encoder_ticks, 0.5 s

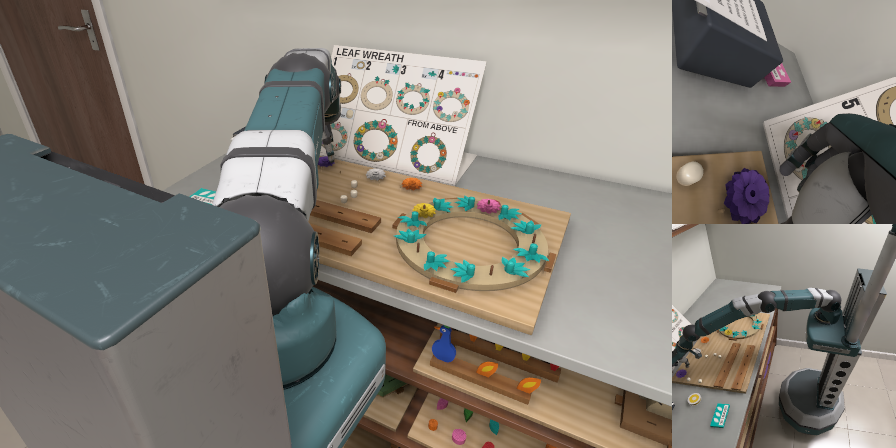R joints -29 76 38 29 -15, 753 386 57, 11 -12 -99, 76 66 0, 37, tips 15 11 124, 16 82 125, 6 44 74. Torso joints 642. Base. Camera -195 -259 595, 69 46 -56, 54 -84 -3
1721,2912,2475,2373,1873,37,15,11,124,16,82,125,6,44,74,642,0,0,2048

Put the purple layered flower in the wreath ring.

1715,2915,2481,2368,1911,37,15,11,124,16,82,125,6,44,74,642,0,0,2048
